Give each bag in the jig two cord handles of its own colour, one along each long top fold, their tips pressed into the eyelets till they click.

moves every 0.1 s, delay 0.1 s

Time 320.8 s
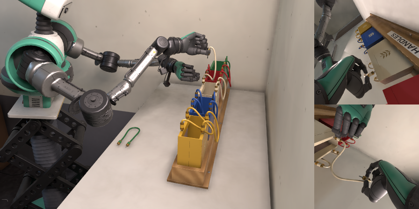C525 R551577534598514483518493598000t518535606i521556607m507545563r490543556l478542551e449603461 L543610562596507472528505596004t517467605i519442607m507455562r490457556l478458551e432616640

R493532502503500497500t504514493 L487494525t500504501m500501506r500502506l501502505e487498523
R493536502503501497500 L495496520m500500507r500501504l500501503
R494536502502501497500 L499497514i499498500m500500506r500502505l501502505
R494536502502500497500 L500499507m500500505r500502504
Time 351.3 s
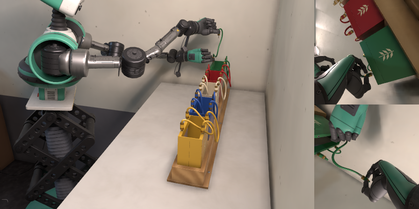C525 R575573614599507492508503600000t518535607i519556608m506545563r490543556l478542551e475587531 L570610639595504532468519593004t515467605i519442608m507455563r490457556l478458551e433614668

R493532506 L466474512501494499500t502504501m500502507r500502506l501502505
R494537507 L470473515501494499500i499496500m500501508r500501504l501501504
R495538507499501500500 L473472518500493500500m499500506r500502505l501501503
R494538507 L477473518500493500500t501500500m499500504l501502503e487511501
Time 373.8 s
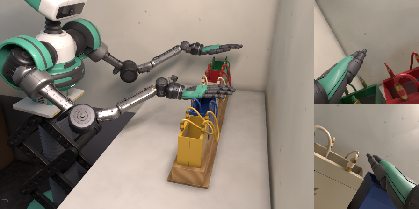C525 R554626515567574493570434474029t555604574i527644596m504653602r482645597l460623585e433622483 L584610610564571471428569511030t555396574i527357597m504346602r483355597l460377585e460627630

R504508497 L500502492
R503498497 L496502483500501500500
R503487498500501496500 L491502470500502500500
R503477498 L485501460500502500500
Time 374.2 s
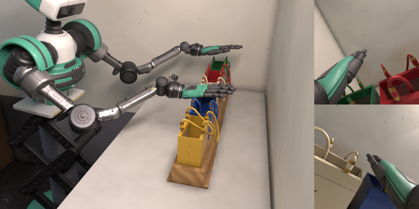C525 R555624515568573492569433474029t555604574i527644596m504653602r482645597l460623585e433622482 L582610603563571470428569512030t555396574i527357597m504346602r483355597l460377585e459630628

R502471499 L483506458500502499500
R499470500 L483515462500502499500
R499477501e505491497 L488523474500502500500
R500486501 L495525488
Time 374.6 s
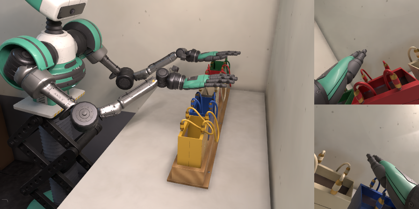C525 R555613515569572492568431473029t555604574i527644596m504653602r482645597l460623585e435619482 L575615588563571469429569514030t555396574i527357597m504346602r483355597l460377585e454636621

R500493500 L500525497
L502522499
L503518499
R500500500 L503518499
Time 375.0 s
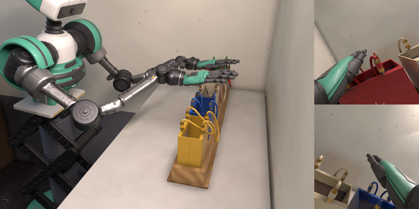C525 R555611514570571492567431473029t555604574i527644596m504653602r482645597l460623585e436618481 L576624587563571469429569514030t555396574i527357597m504346602r483355597l460377585e452637621

L503519500
L503518500
L503518500
L504519500
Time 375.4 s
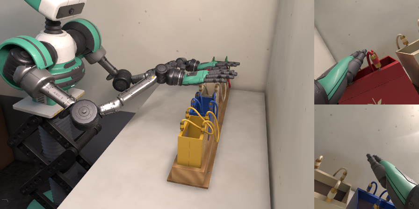C525 R555610514570571492567431473029t555604574i527644596m504653602r482645597l460623585e435618481 L576625587563572470429568515030t555396574i527357597m504346602r483355597l460377585e452637621

hold
hold
L503518499
hold
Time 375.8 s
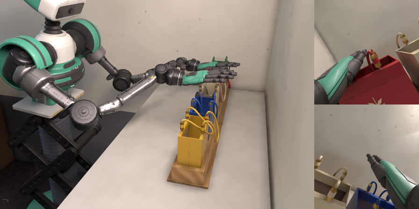C525 R555610514570571492567431473029t555604574i527644596m504653602r482645597l460623585e436618481 L576626587562573471428567515030t555396574i527357597m504346602r483355597l460377585e452637621

hold
R499502492 L503507499
R495502482 L503496499
R491503471 L504484498
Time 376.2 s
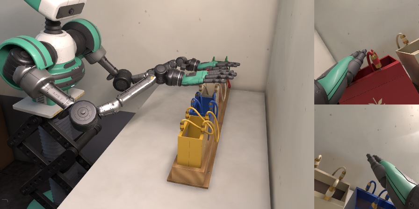C525 R554611511570571492567431473029t555604574i527644596m504653602r482645597l460623585e434619479 L576624587561573471427567515030t555396574i527357597m504346602r483355597l460377585e453637621

R488504466 L502474499e506496495
R487512467 L501469500e507494495
R488519474 L499470500e508493497
R493523485 L499478500e506494499
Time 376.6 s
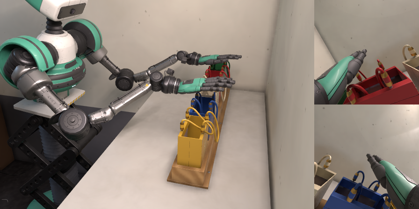C525 R549615498570571492567431474029t555604574i527644596m504653602r482645597l460623585e426622470 L577613586563571469429569514030t555396574i527357597m504346602r483355597l460377585e456634619

R498524494 L500487501e504497500
R501522499
R503520499 L500499500
R503516498
